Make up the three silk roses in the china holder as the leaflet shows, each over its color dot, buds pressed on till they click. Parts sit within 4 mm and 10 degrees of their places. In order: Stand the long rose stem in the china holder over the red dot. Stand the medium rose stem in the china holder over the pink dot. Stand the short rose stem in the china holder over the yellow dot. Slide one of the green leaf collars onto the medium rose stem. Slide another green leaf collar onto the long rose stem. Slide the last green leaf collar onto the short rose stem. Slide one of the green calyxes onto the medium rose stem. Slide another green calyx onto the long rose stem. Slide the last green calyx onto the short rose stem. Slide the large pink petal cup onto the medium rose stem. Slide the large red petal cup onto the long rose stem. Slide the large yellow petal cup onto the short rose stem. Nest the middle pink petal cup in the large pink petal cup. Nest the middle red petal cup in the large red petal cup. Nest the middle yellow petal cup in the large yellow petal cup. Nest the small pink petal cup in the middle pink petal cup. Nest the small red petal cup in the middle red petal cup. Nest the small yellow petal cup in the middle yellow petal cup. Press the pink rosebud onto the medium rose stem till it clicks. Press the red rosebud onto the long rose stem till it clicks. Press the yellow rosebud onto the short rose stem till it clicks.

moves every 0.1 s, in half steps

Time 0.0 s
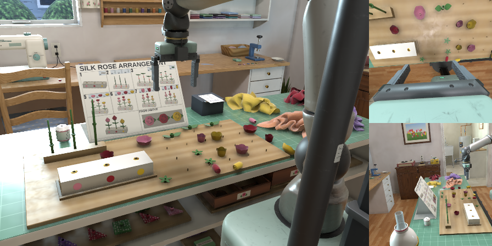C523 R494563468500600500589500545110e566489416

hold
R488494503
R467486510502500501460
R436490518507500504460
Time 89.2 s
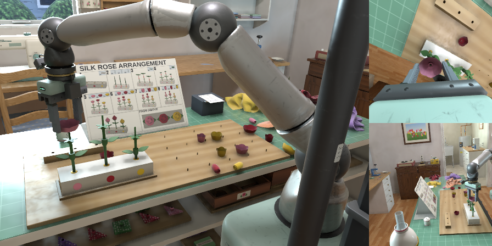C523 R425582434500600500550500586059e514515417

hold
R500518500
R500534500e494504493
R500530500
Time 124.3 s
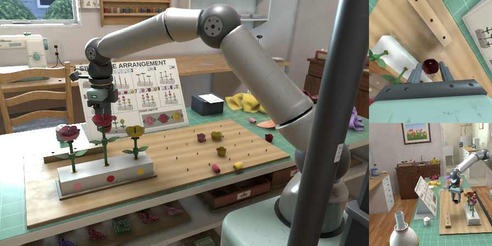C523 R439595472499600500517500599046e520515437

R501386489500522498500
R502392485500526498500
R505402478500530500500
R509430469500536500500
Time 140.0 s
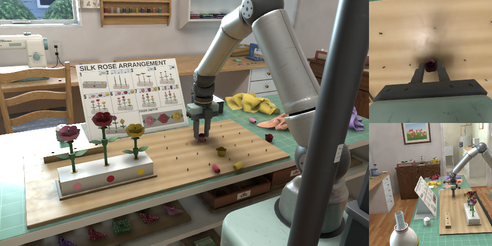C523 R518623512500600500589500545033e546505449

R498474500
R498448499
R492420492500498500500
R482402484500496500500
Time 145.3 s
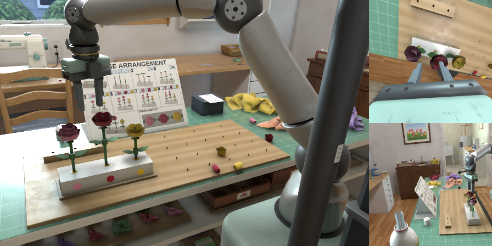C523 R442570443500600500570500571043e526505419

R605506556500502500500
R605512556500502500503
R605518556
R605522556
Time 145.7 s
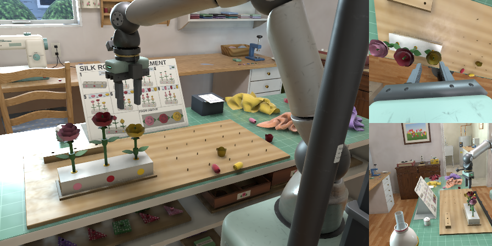C523 R465574456499600500571500571046e544496420

R602524555500502498500
R603524557
R603524557
R602524555
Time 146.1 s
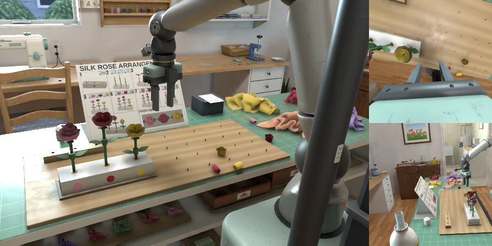C523 R488579468500600500571500570046e556492419

R603524557500502500500
R603524557
R603524557
R602524555501502498500
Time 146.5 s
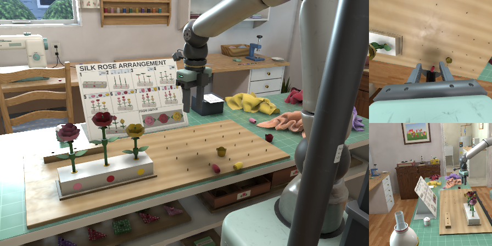C523 R508584479499600500572501570046e565490419

R604524554
R602524555500502500500
R603524557
R603524557
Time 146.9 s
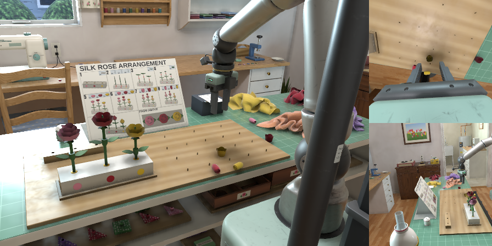C523 R533590493499600500573501569046e568490421

R604524554
R602526555501502498500
R600526554
R595528553500502500500e490510542
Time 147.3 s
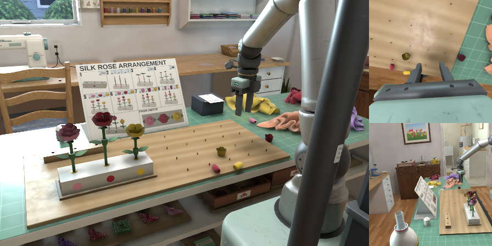C523 R556596505500600500573500568046e569491427

R591530550
R586532549
R583536545502502500500
R576542541
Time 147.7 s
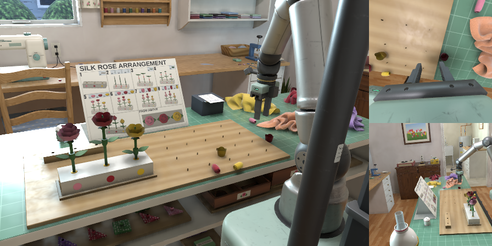C523 R575604516499600500574501567046e568495439

R564550536
R552554528
R533552518
R516546508500502500500
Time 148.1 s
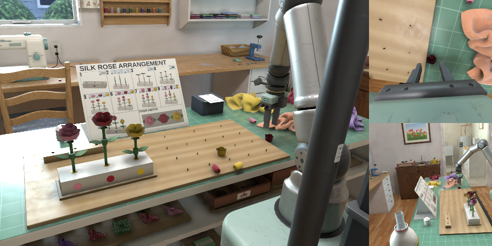C523 R584615521500600500574500567046e569500451

R507528502
hold
hold
hold
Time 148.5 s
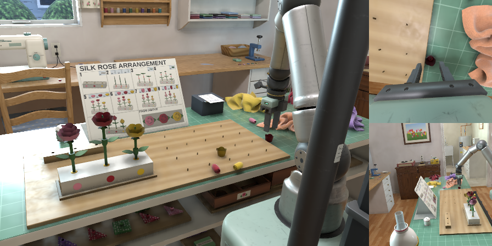C523 R585617521499600500575501567046e569501453

R498522500
R498542500
R499542502
R500528500502500500497
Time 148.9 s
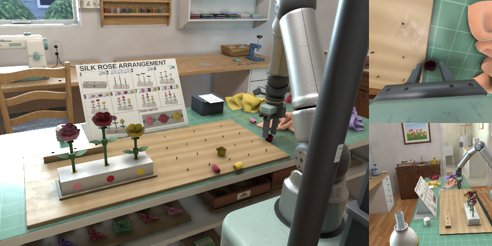C523 R585625521500600500575500567046e568504457

R500514500
R500504500500500500497
R500500500
R500500500500500500497
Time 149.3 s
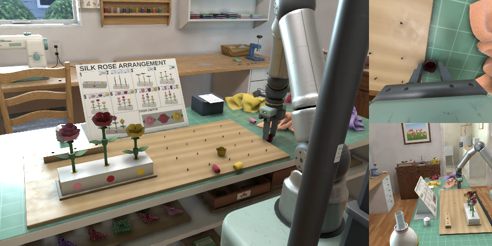C523 R585626521500600500575500567037e568504458

hold
R500500500500500500497
hold
R500500500500500500497
hold
R500496500
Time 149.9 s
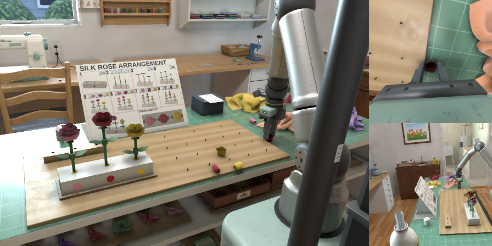C523 R585626521500600500575500567033e568504458

R498476499
R491456496500498500500
R469444483500494500500
R443442469500492500500
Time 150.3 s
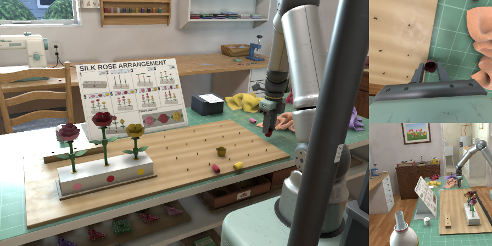C523 R582618520500600500573500568033e568500452

R421444456500490498500
R409450450498488499500
R403454448498488500500
R402456446500488500500
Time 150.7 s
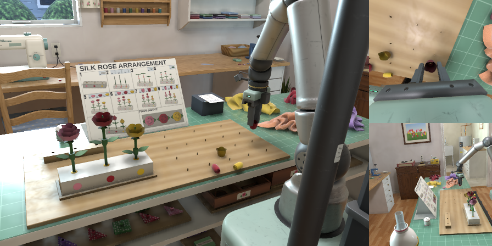C523 R562606509500600500567500574033e566494436

R402460446500488500500
R400462445498488500500
R400462446498488500500
R400462446500488500500
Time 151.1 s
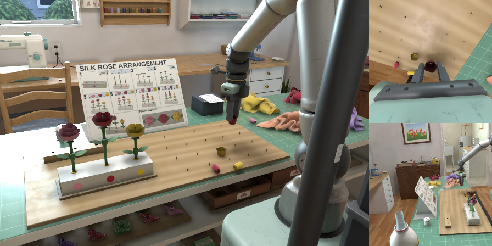C523 R540597497501600500560500580033e567491425

R400462445500488502500
R400462445499488502500
R400462446498488500500
R398462447500488500500
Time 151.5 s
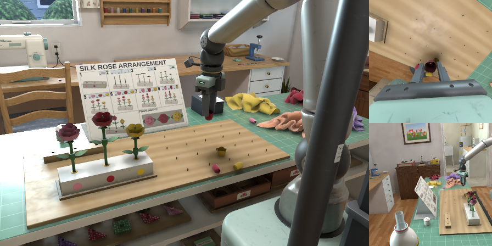C523 R518589485500600500552500585033e566490420

R400462445500488500500
R400462445498488500500
R400462445498488500500
R400462446500488502500
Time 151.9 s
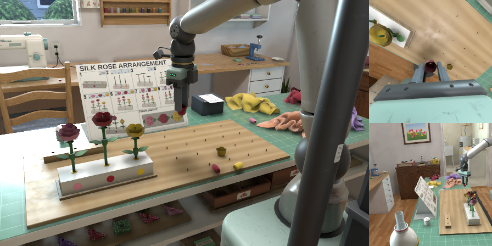C523 R496580472501600500544500590033e561490418

R400464446500486502500
R400464446498488500500
R402464446498488500500e449514500
R405466447500488500500
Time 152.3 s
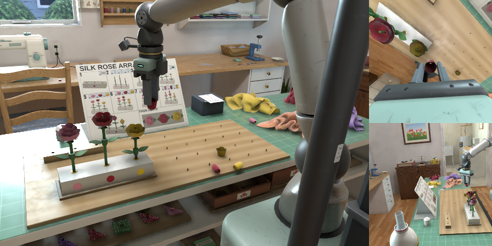C523 R474572461500600500535500593033e552493419

R407470449500488500500
R410476452500490502500
R414482453500490502500
R423490457500490500500
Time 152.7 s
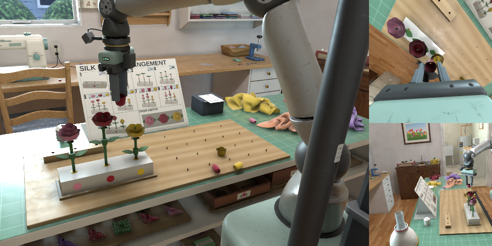C523 R454566449500600500528500596033e539498420

R443506471500492500500
R465518482500494502500
R484514492
hold
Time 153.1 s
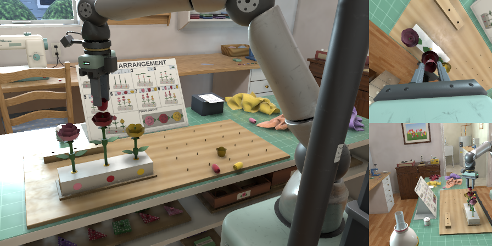C523 R445568445500600500523500597033e532502420

hold
hold
hold
R500512500
R500522498
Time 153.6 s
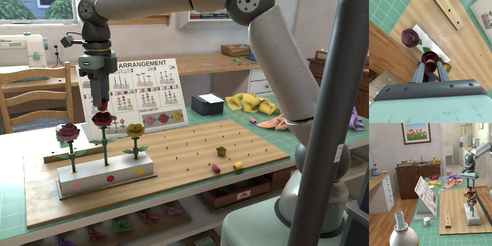C523 R445569445500600500523500597033e532502420

R500524498
R500518500
R500510500
hold
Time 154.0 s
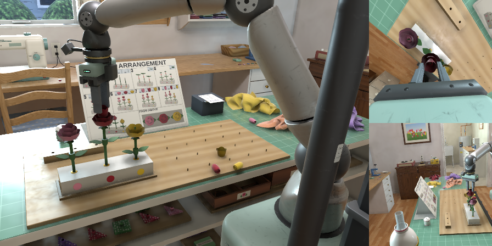C523 R445573445500600500523500597033e532502420

hold
hold
R500508500
R500516502
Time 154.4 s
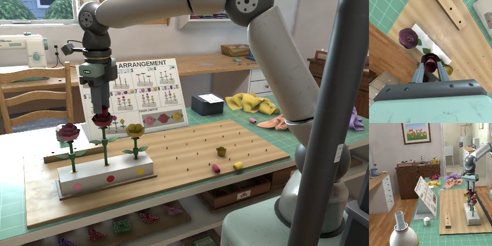C523 R445574444500600500523500597033e532502420

R500516502
R500508500
R500504500
R500502500500500500510
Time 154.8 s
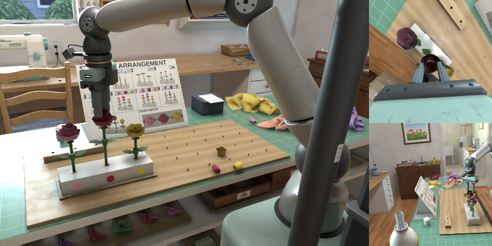C523 R445576445500600500523500597033e531502420

hold
hold
hold
R500496500
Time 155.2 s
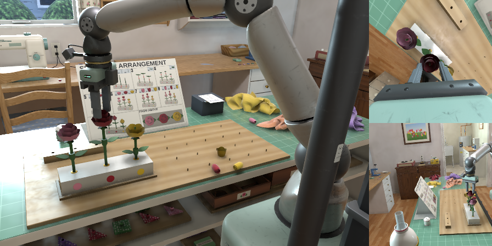C523 R445576445500600500523500597043e531502420

R504478501
R514464505
R542474518
R570498534500502500500
